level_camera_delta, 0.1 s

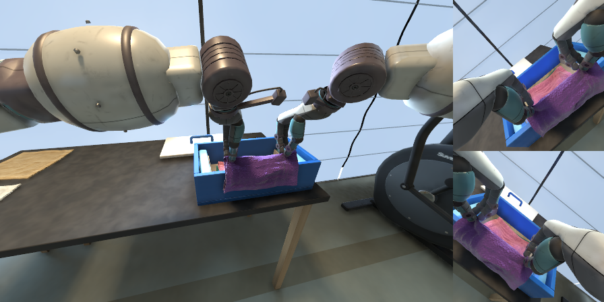R 194 232 431, 1 100 0, -32 1 95, 0, tips 22 52 151, 29 70 154, 6 66 152. L 16 230 399, 0 100 0, 1 0 -100, 0, tips 23 -50 152, 30 -71 154, 6 -68 152. Base. Head -11 29. Camera 404, 0 48 88, 100 0 0

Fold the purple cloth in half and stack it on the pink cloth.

R498506513502500501500t503526488i499480492m500495497 L498506513502501500500t503473488i499521492m500506497 B500500500 E500500
